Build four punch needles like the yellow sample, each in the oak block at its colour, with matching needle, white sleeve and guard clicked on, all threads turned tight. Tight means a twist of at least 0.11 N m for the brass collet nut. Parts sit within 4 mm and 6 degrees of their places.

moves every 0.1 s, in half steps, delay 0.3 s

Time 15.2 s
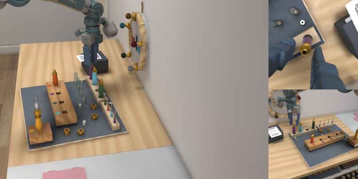C530 R459678609499600500544500590034e396578547

R497524495
R495514494
R495508494
hold
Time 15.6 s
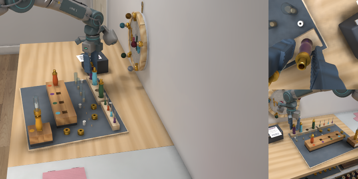C530 R459686609499600500544500590034e397581548

hold
hold
R499496498500500500467
hold
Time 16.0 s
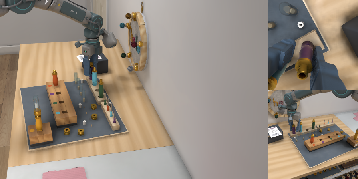C530 R459689608499600500544500590034e397582548

hold
hold
hold
hold
R499492498
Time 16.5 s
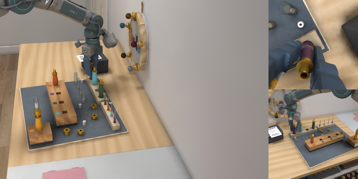C530 R459689608499600500544500590023e397583548

R499484498
R497468497
R497452497
R493440490
R485440479
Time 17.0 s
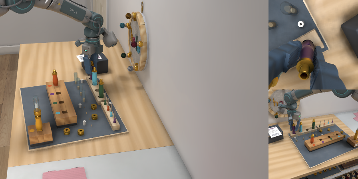C530 R459687608499600500544500590022e397582548

R474444461
R461454441
R451466425
R445478417
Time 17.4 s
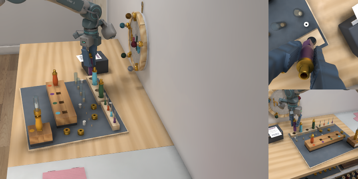C530 R457675606500600500544500590022e395572546

R444488415
R444494413
R446498415
R448500420
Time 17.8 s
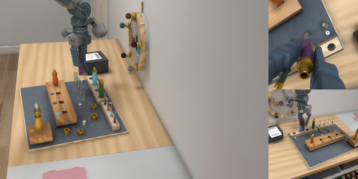C530 R445669588500600501544499590022e388549535

R452502428498498499500
R458504436
R465506448
R474508459499500502500
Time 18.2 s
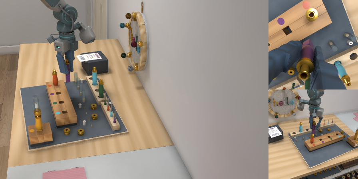C530 R436670573500600501544499590022e384540529

R481508472
R490508485
R494506492
hold
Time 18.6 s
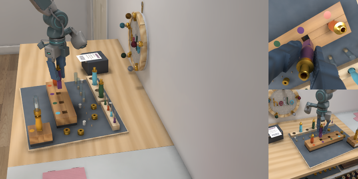C530 R429672562500600500543500590022e381534523

hold
hold
R498500499
R498506499502502499500
R498512499
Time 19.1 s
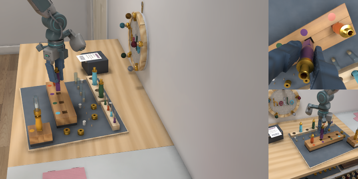C530 R428673561500600500543500590022e381535523

R499516498502500499500
R499518498
R499518498
R499522498
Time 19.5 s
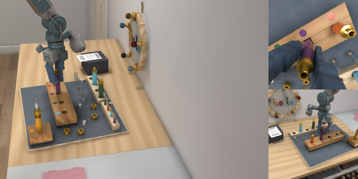C530 R428676562500600501544499590022e382536524

R499526498
R499526498
R498520499
R499514498
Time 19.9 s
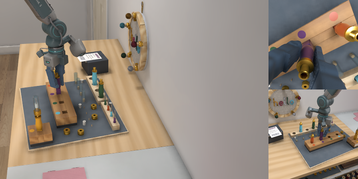C530 R428682561500600501544499590022e385539526

R499508498
hold
hold
R498498499500500500511
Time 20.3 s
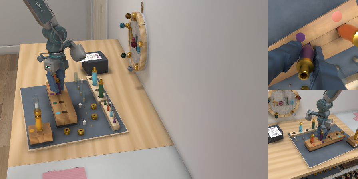C530 R428686561500600501544499590022e387541528

hold
hold
hold
hold
hold
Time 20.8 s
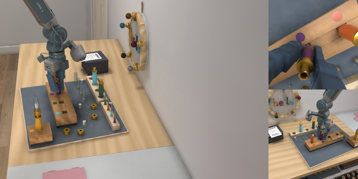C530 R428686562500600501544499590033e387542528

R499492498
R500484500
R499468502
R499448502
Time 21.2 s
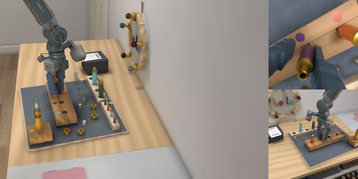C530 R428686562500600501544499590034e386541528

R500432500
R499420498
R504420499
R516432501500498500500
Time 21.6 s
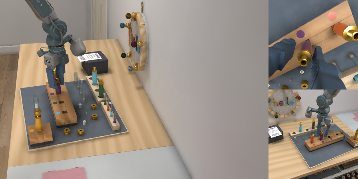C530 R429676562500600501544499590034e382536524

R539450503500496500500
R560468507499492502500
R580484511499488502500
R594502513500486500500
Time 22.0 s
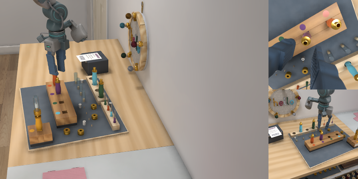C530 R433661563501600501543498590034e378530520

R597512512499486498500
R593518511499486498500
R585518510501486498500
R574520509501490498500
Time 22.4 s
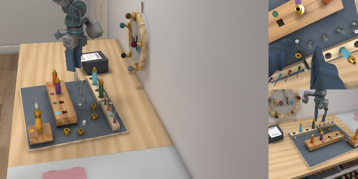C530 R450661565499600501535499594034e386536521

R558520507501494498500
R543520504
R529516502501498498500
R515512500
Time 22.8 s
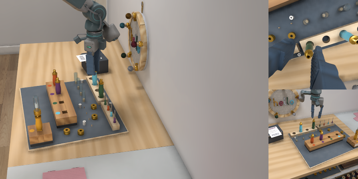C530 R468665568499600500527500596034e397550524

R504506499
R501500498
hold
hold
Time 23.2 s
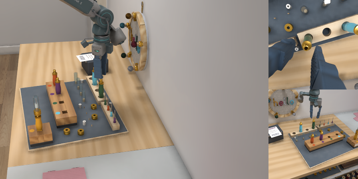C530 R473669568500600500525500597034e402557525

R499502498
R499508498
R499518498
R499528498
R499540498
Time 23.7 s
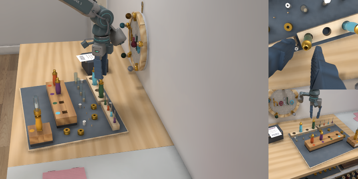C530 R473670568500600500525500597034e402558525

R499546498
R499546498
R499540498
R497532497
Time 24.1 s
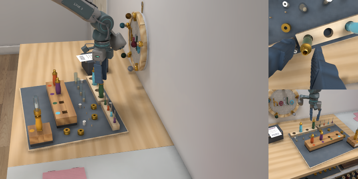C530 R474676568500600500525500597034e404561526

R497524495
R495516494
R495508494
R497502497
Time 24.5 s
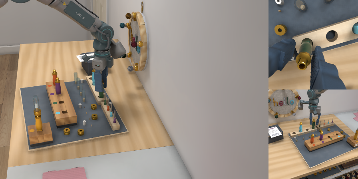C530 R474686568500600500525500597034e406566528

R499498498
hold
hold
R499496498500500500467
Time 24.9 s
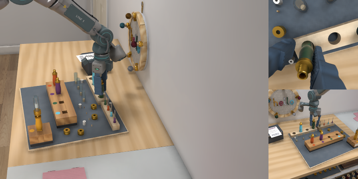C530 R473689568500600500525500597034e407567528

hold
hold
hold
R499492498
R499484498
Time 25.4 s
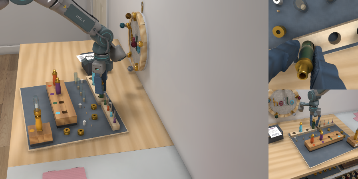C530 R473689567500600500525500597023e407568528

R499468498
R497450497
R490440493
R479438487
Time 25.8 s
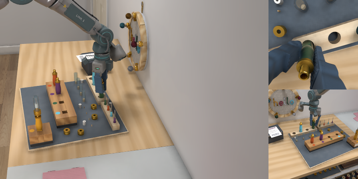C530 R473687567500600500525500597022e406566527

R461444476
R440454464
R424468453
R415480448
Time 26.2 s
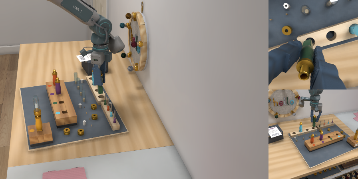C530 R470675566500600500525500597022e401555524

R416492446499498502500
R417498449
R426502453
R435504460
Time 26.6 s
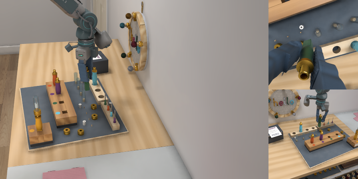C530 R457670558501600501525499597022e394543520

R447508466
R460510474
R472510481
R482508489
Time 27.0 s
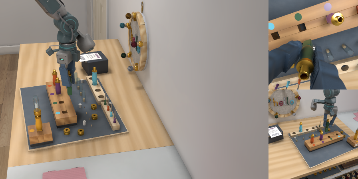C530 R441670548500600500524500597022e386534515

R491504495
hold
R499498498
hold
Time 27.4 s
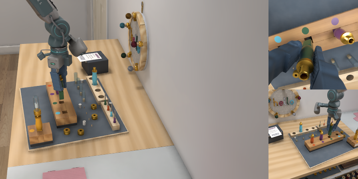C530 R434673544500600500524500597022e385532514

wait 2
R499502498
R499506498502500499500
R501512498
R499516498501502498500
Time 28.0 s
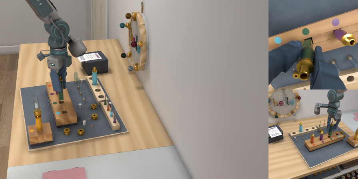C530 R434674544500600500524500597022e385533515

R499518498
R498518499
R498522499
R499528498
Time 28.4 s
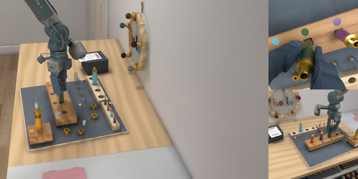C530 R434677544500600501525499597022e387534515

R499526498
R499520498
R497512497
R499506498
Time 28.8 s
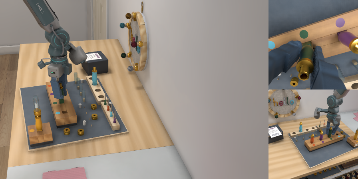C530 R434683544500600501525499597022e389537517

hold
hold
R498498499
hold
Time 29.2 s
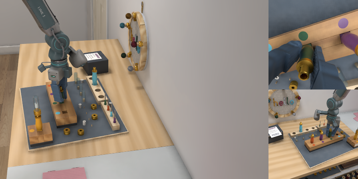C530 R434686544501600501525499597022e391539518

R498500499
hold
hold
R498500499502500501511
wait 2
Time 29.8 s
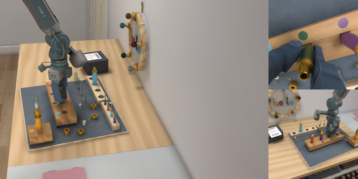C530 R434686544501600500525499597022e391540518

hold
R499492498
R498484499
R499468502
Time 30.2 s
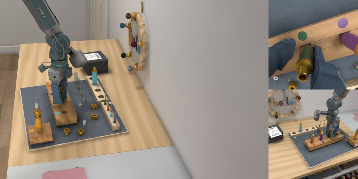C530 R434686544500600501525499597033e391540518

R499448502
R498430499
R498420499
R501422504
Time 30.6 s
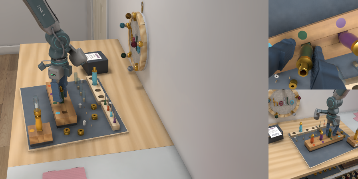C530 R434683545500600501525499597033e390538517

R508434515
R521450535
R533466558
R540482576
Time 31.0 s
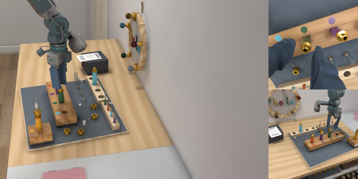C530 R435666546501600501525499597033e381528512

R546494586
R549504589500500500500
R549510587
R549514587
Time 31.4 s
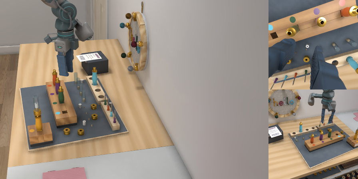C530 R443660559500600501525499597033e384534519

R548516585
R542518577
R537518567500500500500
R528516552
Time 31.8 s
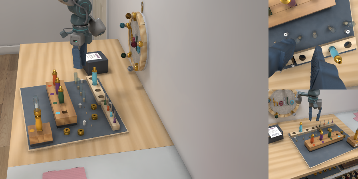C530 R453662577499600500525500597033e390544528

R522516540
R515514527
R508512515
R503506505
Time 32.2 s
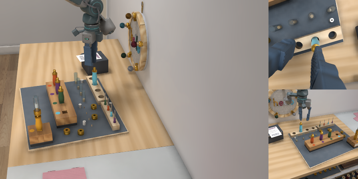C530 R462667593499600499525501597033e396562538

hold
hold
hold
hold
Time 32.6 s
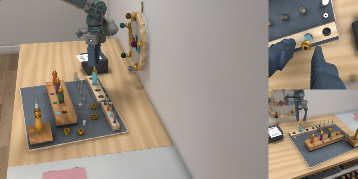C530 R464670596499600500525501597033e397566539

hold
R499496496
hold
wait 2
R497502497
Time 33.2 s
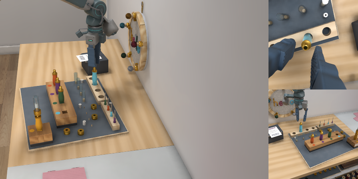C530 R464670596499600500525500597033e397566539

R497508497
R499518498
R499528498
R497540497
R497546497
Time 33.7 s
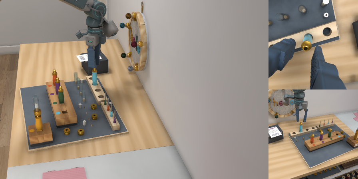C530 R464672596499600500525500597033e398567540

R499546498
R499542498
R499532498
R495524494
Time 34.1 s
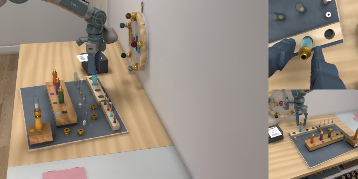C530 R464682595499600500525501597033e399572541

R496514493
R498508493
hold
hold
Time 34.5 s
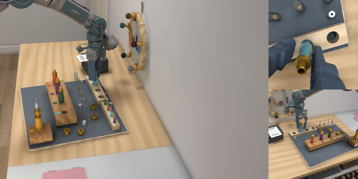C530 R463688595499600500525500597033e400575542

hold
R496496499501500498467
hold
hold
R499498498
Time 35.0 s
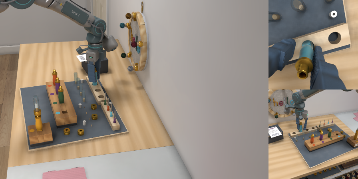C530 R463689595500600500525500597032e400575542

R499492498
R499484498
R499468498
R497450495
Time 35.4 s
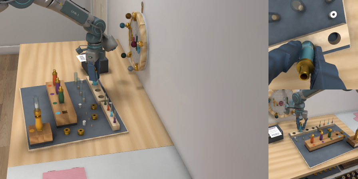C530 R463689595500600500525500597022e400575542

R494440486
R489440472
R484448449
R474458424
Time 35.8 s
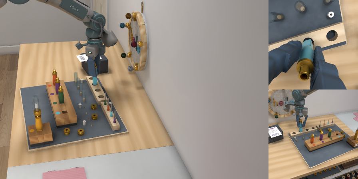C530 R463680594500600500525500597022e398568540

R469468407
R467478401
R467486401
R467492399
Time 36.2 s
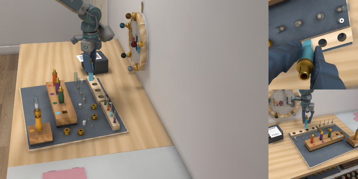C530 R458671579501600501525499597022e395553531

R465496398
R465498398499498502500
R467500401
R468502403
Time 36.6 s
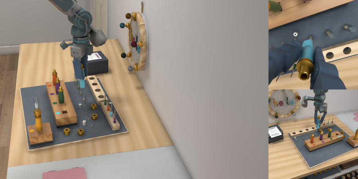C530 R451670558500600501525499597022e391540520

R470502412
R474504424
R479506437
R483508451
